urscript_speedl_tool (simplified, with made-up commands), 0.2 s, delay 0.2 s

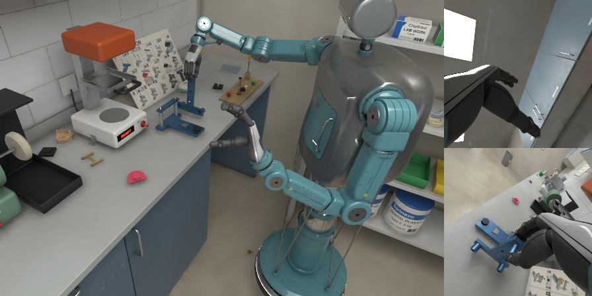R -95 609 1319, -1 100 -2, -47 -2 -88, 25, tips 16 25 124, 24 66 125, 7 65 125. L 20 467 715, -97 -22 -1, -22 97 -10, 96, tips 15 12 123, 21 -106 124, 4 -106 125. Base. Camera 1703, 3 60 80, 100 -6 0

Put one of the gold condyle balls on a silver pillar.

right: speedl(in_tool([-0.001, -0.004, 0.049, -0.13, -0.05, -0.08]), a=5)
right: rq_move(227)
right: set_thumb([-0.007, 0.004, 0.000])
right: set_index([0.000, 0.000, 0.000])
right: set_middle([0.000, 0.000, 0.000])
left: speedl(in_tool([0.000, 0.000, 0.000, 0.00, 0.00, 0.00]), a=5)
left: rq_move(0)
left: set_thumb([0.000, 0.000, 0.000])
left: set_index([0.000, 0.000, 0.000])
left: set_middle([0.000, 0.000, 0.000])
set_base([0.000, 0.000, 0.00])
